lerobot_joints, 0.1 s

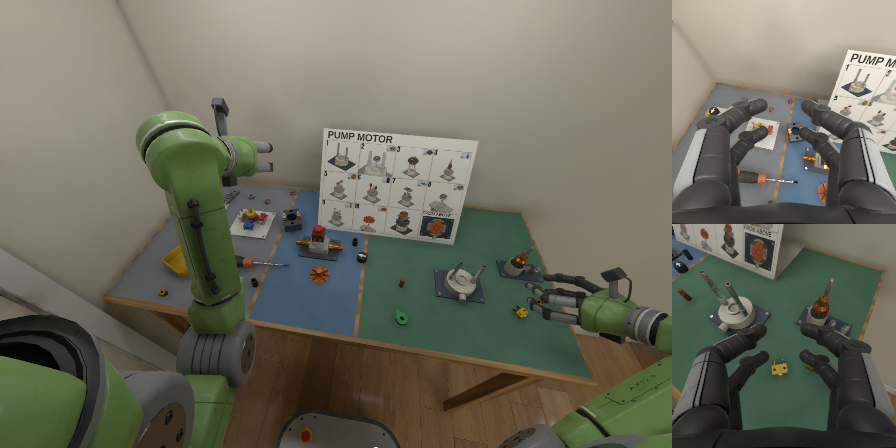R joints 57 -26 81 63 103 -133 72, 451 -408 96, 67 40 -62, 51 -86 -1, 37, tips 18 -26 147, 18 26 147, -18 27 147, -18 -27 147. L joints 7 -16 86 89 45 -130 137, 552 264 310, 81 13 -57, 16 -99 0, 37, tips 18 26 147, 18 -27 147, -18 -27 147, -18 27 147. Torso joints 622. Base. Camera 110 11 627, 66 10 -74, 15 -99 0
{"right_j1.pos": 57.1, "right_j2.pos": -26.4, "right_j3.pos": 80.5, "right_j4.pos": 62.8, "right_j5.pos": 102.9, "right_j6.pos": -132.9, "right_j7.pos": 72.1, "right_grip.pos": 29, "right_thumb_x.pos": 18.4, "right_thumb_y.pos": -26.2, "right_thumb_z.pos": 146.8, "right_index_x.pos": 18.4, "right_index_y.pos": 26.5, "right_index_z.pos": 146.6, "right_middle_x.pos": -18.4, "right_middle_y.pos": 26.7, "right_middle_z.pos": 146.6, "right_ring_x.pos": -18.4, "right_ring_y.pos": -26.8, "right_ring_z.pos": 146.8, "left_j1.pos": 7.3, "left_j2.pos": -16.1, "left_j3.pos": 86.2, "left_j4.pos": 88.5, "left_j5.pos": 45.2, "left_j6.pos": -129.8, "left_j7.pos": 137.5, "left_grip.pos": 29, "left_thumb_x.pos": 18.4, "left_thumb_y.pos": 26.1, "left_thumb_z.pos": 146.7, "left_index_x.pos": 18.4, "left_index_y.pos": -26.6, "left_index_z.pos": 146.7, "left_middle_x.pos": -18.4, "left_middle_y.pos": -26.8, "left_middle_z.pos": 146.7, "left_ring_x.pos": -18.4, "left_ring_y.pos": 26.7, "left_ring_z.pos": 146.6, "t1.pos": 621.7, "forward.pos": 0.0, "left.pos": 0.0, "turn_left.pos": 0.0}

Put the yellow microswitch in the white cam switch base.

{"right_j1.pos": 57.8, "right_j2.pos": -24.2, "right_j3.pos": 78.5, "right_j4.pos": 58.6, "right_j5.pos": 105.8, "right_j6.pos": -137.1, "right_j7.pos": 67.9, "right_grip.pos": 29, "right_thumb_x.pos": 18.4, "right_thumb_y.pos": -26.2, "right_thumb_z.pos": 146.8, "right_index_x.pos": 18.4, "right_index_y.pos": 26.8, "right_index_z.pos": 147.0, "right_middle_x.pos": -18.4, "right_middle_y.pos": 27.3, "right_middle_z.pos": 146.9, "right_ring_x.pos": -18.4, "right_ring_y.pos": -27.1, "right_ring_z.pos": 147.0, "left_j1.pos": 7.6, "left_j2.pos": -15.8, "left_j3.pos": 86.9, "left_j4.pos": 88.2, "left_j5.pos": 47.1, "left_j6.pos": -131.0, "left_j7.pos": 137.7, "left_grip.pos": 29, "left_thumb_x.pos": 18.4, "left_thumb_y.pos": 26.2, "left_thumb_z.pos": 146.7, "left_index_x.pos": 18.4, "left_index_y.pos": -26.7, "left_index_z.pos": 146.7, "left_middle_x.pos": -18.4, "left_middle_y.pos": -26.8, "left_middle_z.pos": 146.7, "left_ring_x.pos": -18.4, "left_ring_y.pos": 27.4, "left_ring_z.pos": 146.9, "t1.pos": 620.8, "forward.pos": 0.0, "left.pos": -0.1, "turn_left.pos": 0.0}
